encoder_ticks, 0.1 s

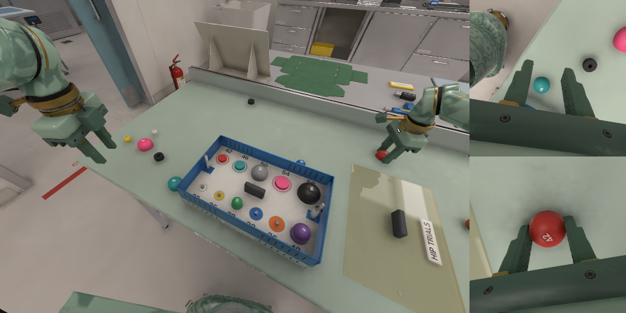R joints 101 37 -110 36 -102 91 -115, 646 -451 13, 0 -2 -100, 100 -8 0, 40. L joints 104 78 -77 124 141 -125 6, 411 353 162, 1 0 -100, 100 8 1, 36. Torso joints 227. Base. Camera 192 11 456, 64 9 -76, 14 -99 0
3193,2468,802,2459,890,3082,743,40,3230,2931,1168,3460,3658,622,2112,36,227,0,0,2048

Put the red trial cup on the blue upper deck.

3192,2469,802,2461,890,3082,744,30,3230,2931,1168,3459,3658,622,2113,36,227,0,0,2048
